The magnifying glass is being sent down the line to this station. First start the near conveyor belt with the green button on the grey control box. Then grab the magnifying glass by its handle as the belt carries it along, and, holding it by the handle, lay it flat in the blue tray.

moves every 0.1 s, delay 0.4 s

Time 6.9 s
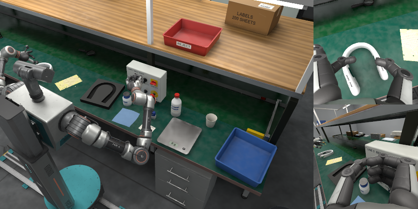C544 R453754579476507597597501524000t500500645i523511608m500511608r477511608e465804460 L248795699552568552562512423042t500530629i523400631m500471630r477400631e215791594

B492539429
B488541426
B486542423
B483542422
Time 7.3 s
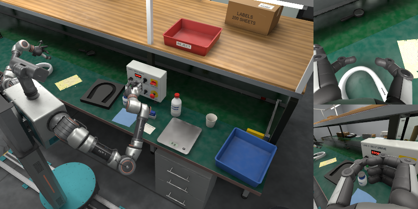C544 R455754562494507600600501506000t500500645i523511608m500511608r477511608e444804442 L274795717560568542547512413042t500530629i523400631m500471630r477400631e223791620

B480540421
B479539422
B477536424
B476533428
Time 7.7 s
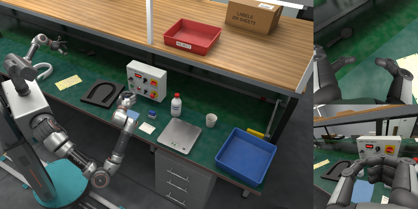C544 R448754537518507598598501482000t500500645i523511608m500511608r477511608e410804423 L309795730568568526525512404042t500530629i523400631m500471630r477400631e236791648

B476530432
B476525438
B478521444
B481517451
